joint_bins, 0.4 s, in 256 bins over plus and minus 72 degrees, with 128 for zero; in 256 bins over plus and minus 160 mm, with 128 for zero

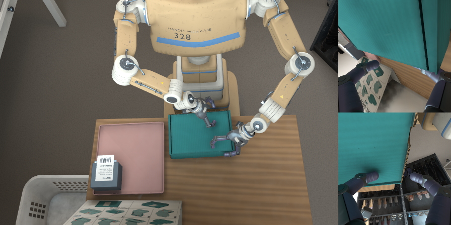R joints 97 4 -114 86 -35 15 0, 371 64 817, -11 53 -84, -99 -1 12, 57, tips 0 -37 135, 0 36 137. L joints 78 26 -89 69 -40 12 30, 545 74 814, 25 -67 -70, 30 74 -61, 57, tips 0 37 137, 0 -36 137. Torso joints 427. Base. Camera 978 15 2155, -42 -11 -90, -1 99 -11

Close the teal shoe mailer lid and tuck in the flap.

147 139 131 159 120 106 142 114 128 127 128 128 128 128 138 134 122 134 128 129 108 115 128 128 128 128 128 128 128 128 128 128
